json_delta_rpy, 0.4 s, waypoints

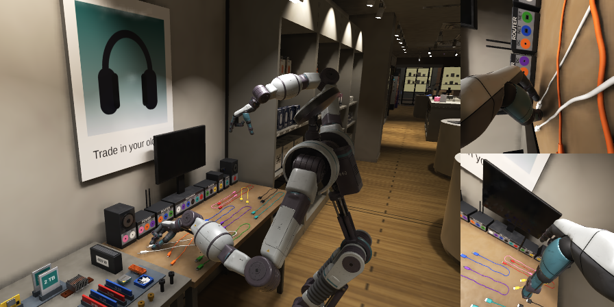R 583 -142 508, 0 0 -100, 100 0 0, 85, tips 21 -14 152, 22 129 153, 8 55 93. L 727 482 16, 44 61 -66, -86 50 -12, 10, tips 17 -37 153, 23 -80 155, 8 -54 93. Base. Camera -321 1540 835, 49 -84 -24, -86 -50 1

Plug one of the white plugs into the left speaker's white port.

{"right": {"position": {"x": 1.0, "y": 0.8, "z": 0.0}, "thumb": {"thumb_x": -0.1, "thumb_y": 0.3, "thumb_z": 0.1}, "index": {"index_x": -0.1, "index_y": 0.1, "index_z": 0.0}, "middle": {"middle_x": 0.0, "middle_y": 0.0, "middle_z": -0.1}}, "left": {"position": {"x": 0.7, "y": 0.8, "z": -4.6}, "rotation": {"roll": -0.5, "pitch": 0.0, "yaw": 0.0}, "grip": 0.00, "thumb": {"thumb_x": 3.8, "thumb_y": -5.8, "thumb_z": 0.3}, "index": {"index_x": 1.1, "index_y": 9.6, "index_z": 0.6}, "middle": {"middle_x": 0.0, "middle_y": 0.1, "middle_z": 0.1}}, "base": {"forward": 0.0, "left": -0.1, "turn_left": 0.0}}
